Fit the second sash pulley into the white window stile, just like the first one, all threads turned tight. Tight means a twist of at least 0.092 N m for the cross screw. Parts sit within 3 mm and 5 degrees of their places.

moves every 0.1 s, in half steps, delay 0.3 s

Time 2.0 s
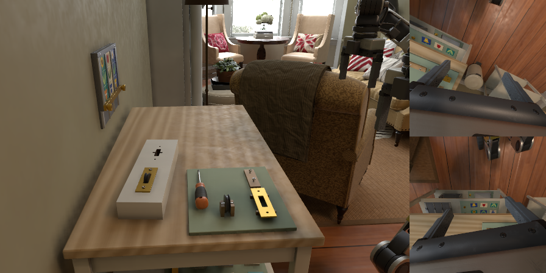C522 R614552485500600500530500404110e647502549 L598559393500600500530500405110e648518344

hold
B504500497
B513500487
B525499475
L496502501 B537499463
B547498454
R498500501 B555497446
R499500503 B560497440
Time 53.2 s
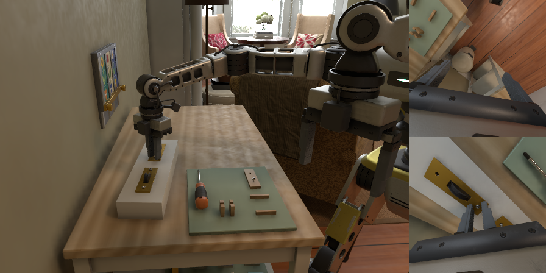C522 R461604466500600500583500444017e524537499 L551559357500600500559500419110e615519327

R500500500500388500500
R500498500500388500500
R500500500501390502500
R500502500501390502500
R500500500500390500500
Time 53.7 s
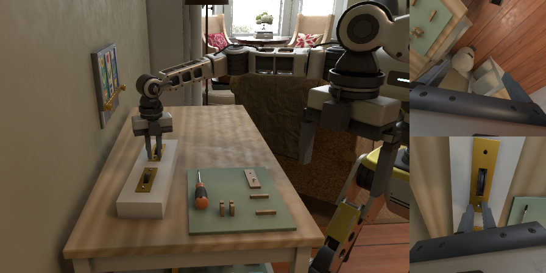C522 R461604466500600500591500541017e524537499 L551559357500600500559500419110e615518327

R500500500500390500500
R500500500500390500500
R500500500500390500500e500494500
R500500500500388500500
R500498500500388500500
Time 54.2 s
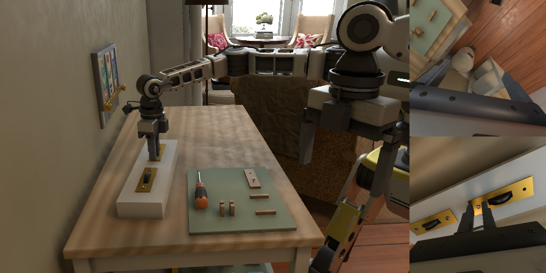C522 R461604465500600500510500600017e524538499 L551559357500600500559500419110e615518327

R500500500500390500500
R500500500500390500500
R500500500500390500500
R502500499500390500500
R503502501500390500500
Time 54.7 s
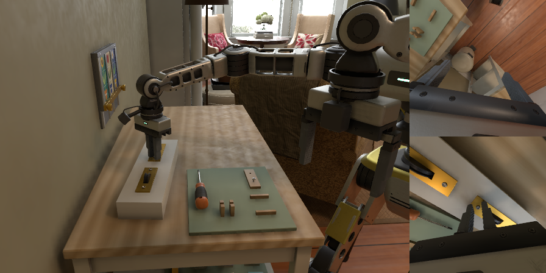C522 R461604466500600500418500557017e524538499 L551559357500600500559500419110e615518327

R501500502500388500500
R498500501500388500500
R500500500500398500482e500494500
R500500500500436500500
hold
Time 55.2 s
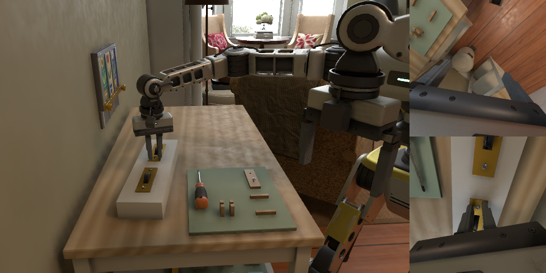C522 R462604466500600500410500457017e524539500 L551559357500600500559500419110e615518327

hold
R500498500500508500500
R500498500500548500500
R500500500500590500500
R500500500500606500500
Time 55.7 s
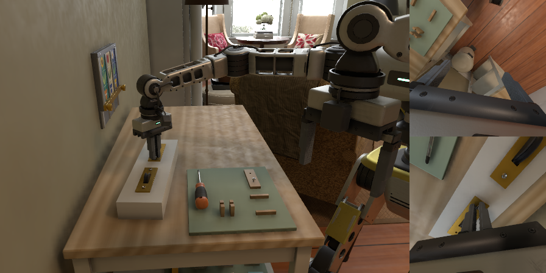C522 R462605466500600500432500426008e524538499 L551559357500600500559500419110e615518327

R500500500500610500500
R500500500500610500500
R500500500500610500500
R500500500500610500500
R500500500500610500500e497490499
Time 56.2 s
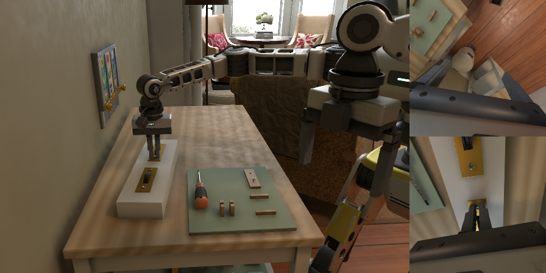C522 R461605466500600500400500504008e524538499 L551559357500600500559500419110e615518327

R500500500500612500500
R500500500500612500500
R500500500500610500500
R502500499500610500500
R501500497500610500500
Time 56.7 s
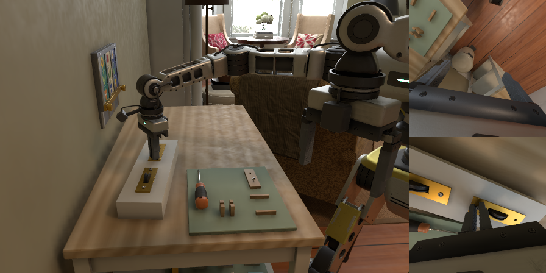C522 R461605466500600500454500589008e524537499 L551559357500600500559500419110e615519327

R501500497499610498500
R501500497499610498500
R499500498500610500500
R499500498498610501500
R499500498498612501500
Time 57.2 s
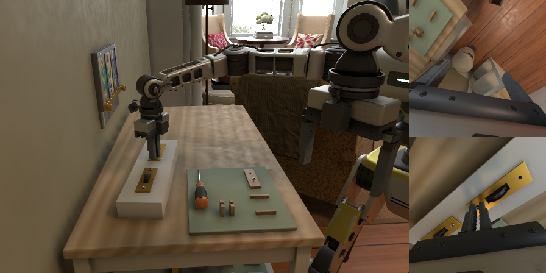C522 R461605466500600500563500578008e524538499 L551559357500600500559500419110e615519327

R499500498500612500500e500492500
R499498498500610500500
R499498498500610500500
R500498500500604500500
R500498500500564500500
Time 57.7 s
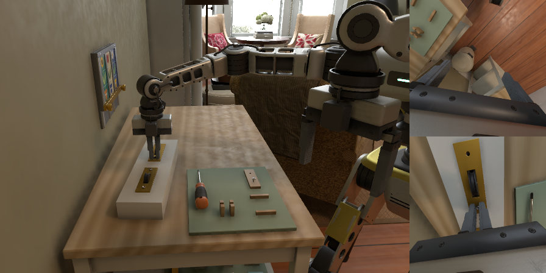C522 R462605466500600500600500494008e524537499 L551559357500600500559500419110e615519327

R500498500500522500500
hold
hold
hold
hold
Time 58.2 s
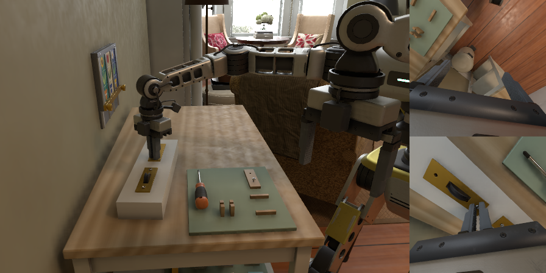C522 R461605466500600500579500439008e524537499 L551559357500600500559500419110e615519327

hold
R501498502
hold
hold
R501498502500500500510
R501498502500500500509
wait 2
R502486499500496500507
R504460499500486500500
R521448494500466500500
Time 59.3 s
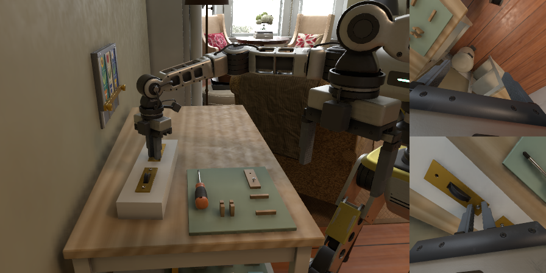C522 R462605466500600500579500439017e524537499 L551559357500600500559500419110e615519327

R552456485500438500500
R571472480500420500500
R575488479500416500500
R573498479500414500500
R571502480500414500500e520496531
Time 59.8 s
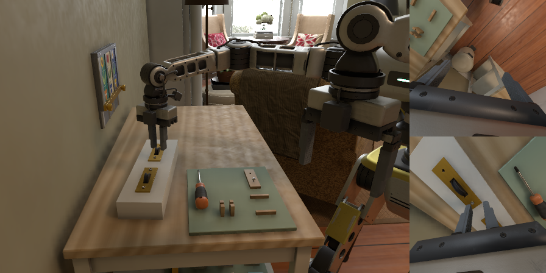C522 R467595464500600500593500462024e527533505 L551559357500600500559500419110e615519327

R568502481500414500500
R565500480501414497500
R564500483501414497500
R564500483500414500500
R564500483500414500500
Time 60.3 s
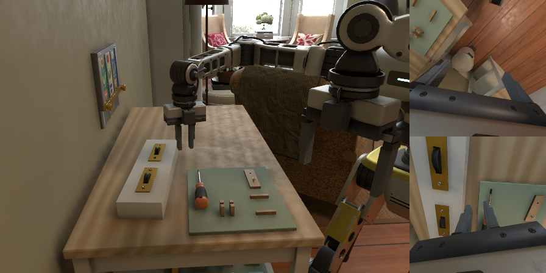C522 R487594459499600499591501542024e533533515 L551559357500600500559500419110e615518327

R564500483499416498500
R563500481499416498500
R565502480500414500500
R568506481500414500500
R570510481502414499500e499496498
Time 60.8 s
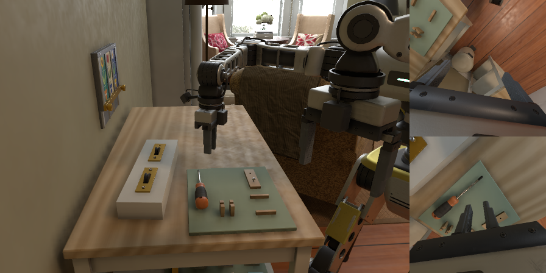C522 R505594454500600499530501595024e535534519 L551559357500600500559500419110e615518327

R570522481500414500500e496498495
R570538481500416500500e492504490
R562546483500428500500e489508487
R546542485499448498500e487508483
R527530492499468498500e494504489
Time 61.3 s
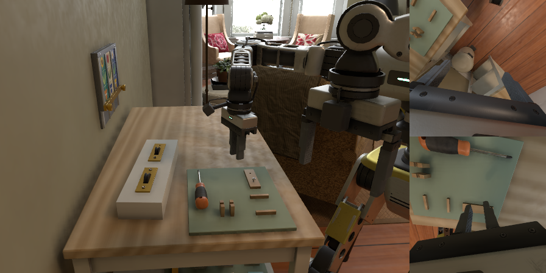C522 R524597448499600500450500587024e536534519 L551559357500600500559500419110e615518327

hold
R502502499500498500500
hold
hold
hold
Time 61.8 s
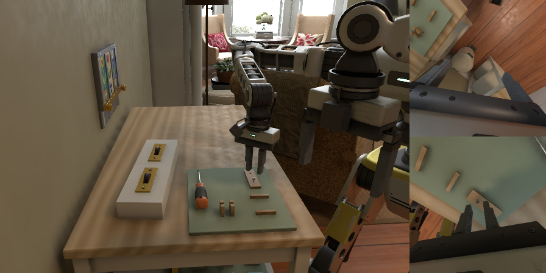C522 R535606446500600500418500558024e533536516 L551559357500600500559500419110e615518327

hold
R498500501
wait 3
R500516500
R500530500
R500530500
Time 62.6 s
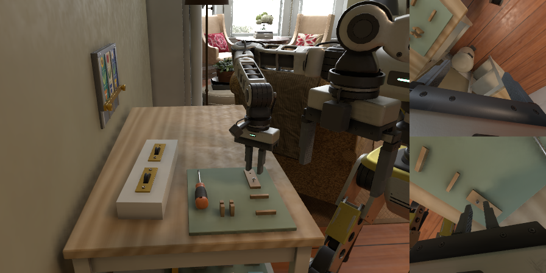C522 R534606445500600500418500558024e533536516 L551559357500600500559500419110e615518327

R501524502
R500514500
hold
hold
R500500500500500500476
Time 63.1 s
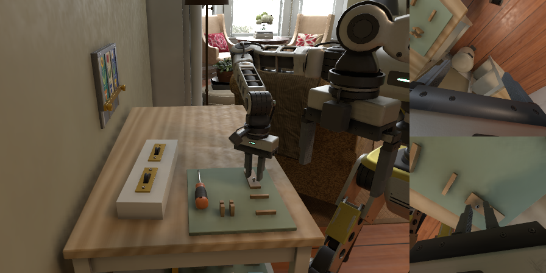C522 R534612446500600500418500558024e532537515 L551559357500600500559500419110e615518327

hold
hold
hold
hold
hold
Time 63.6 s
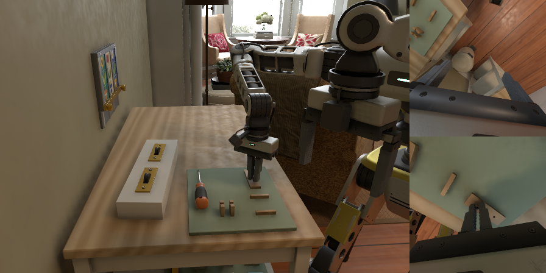C522 R534612446500600500418500558008e532537515 L551559357500600500559500419110e615518327

R500474500500498500500
R497444503500490500500
R481424513500472500500
R460418523500452500500
R434440540502434499500
R413470554502424499500
R403490560500418500500
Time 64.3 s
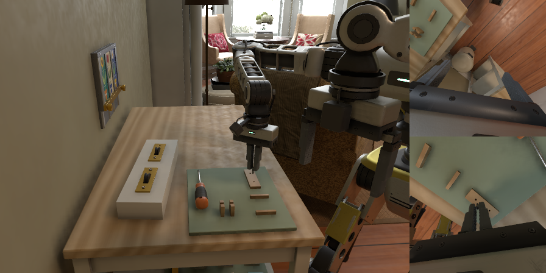C522 R533602447500600499413500549008e535535518 L551559357500600500559500419110e615518327

R400498558501414502500
R404502557501414502500
R406502556501414502500
R406500556501412502500
R404500557501412502500
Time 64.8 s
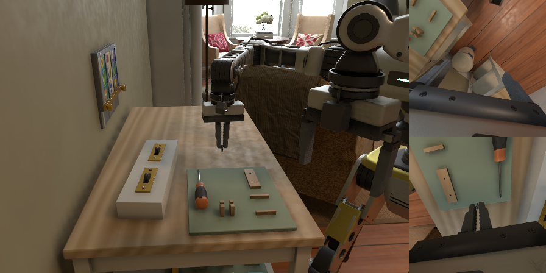C522 R510593460501600499402500480008e541535525 L551559357500600500559500419110e615518327

R402502558501414502500e481492477
R400502558501416502500e473490467
R402506558501424502500e470492460
R411514552501436502500e466494453
R431522538501454504500e469500458
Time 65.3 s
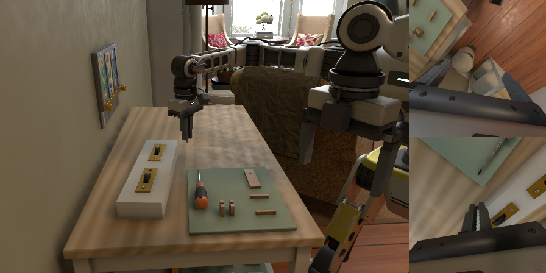C522 R483593476501600499447500415008e538535523 L551559357500600500559500419110e615518326

R455528523501470504500e478510470
R479520512503484501500e489510483
Re498502494
hold
hold
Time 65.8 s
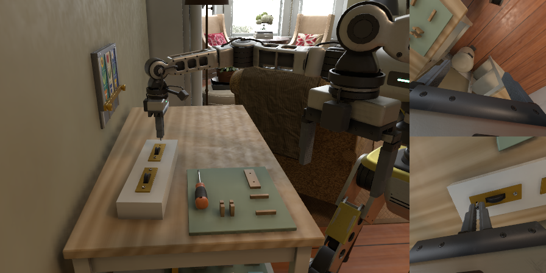C522 R463597489500600499496499400008e530534512 L551559357500600500559500419110e615519327

R502510499496500500500
R502516499492500501500
R500516500494500500500
R500514500
R499516498
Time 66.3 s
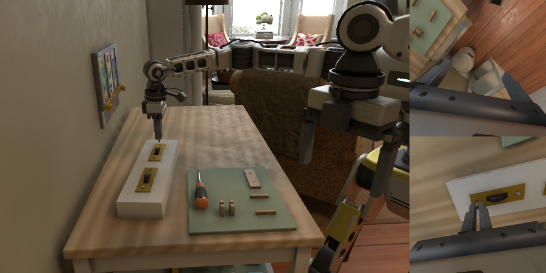C522 R462599489500600499499499400008e530535512 L551559357500600500559500419110e615518327

R500514500
R500510500
R501504497498500501500
hold
hold
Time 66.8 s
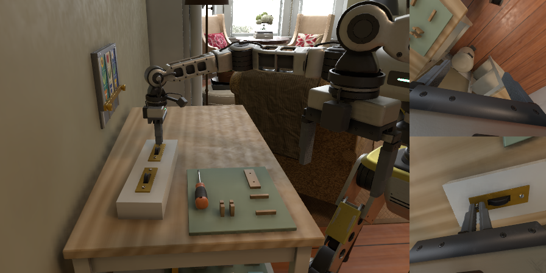C522 R462603489500600496499496400008e530536512 L551559357500600500559500419110e615518327

R501502497499548498500
R501502497500594496500
R501502497500610496500
R501502497500614496500
R500502496500614496500e496494495
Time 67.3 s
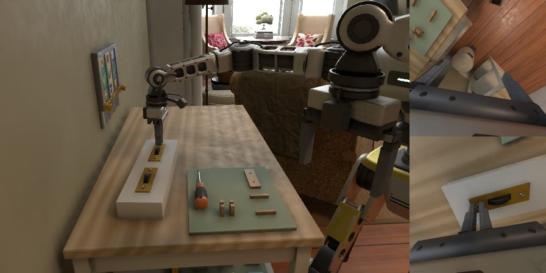C522 R462603489499600496484496401008e530537512 L551559357500600500559500419110e615518327

R500502496500612496500
R499502496501612497500
R499502496501614497500
R499502496502614499500
R499502496502612499500
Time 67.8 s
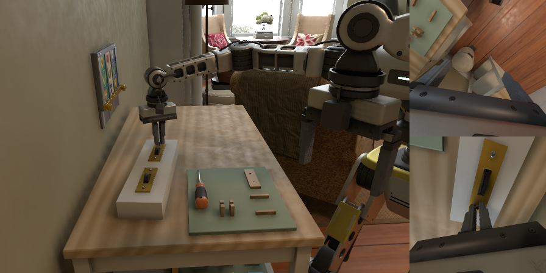C522 R462603489500600498406499465008e530536511 L551559357500600500559500419110e615518326

R498502494500612500500e498494494 Le501500502
R496502495500614500500
R497502497500614500500
R497502497499614503500
R497502497499614503500
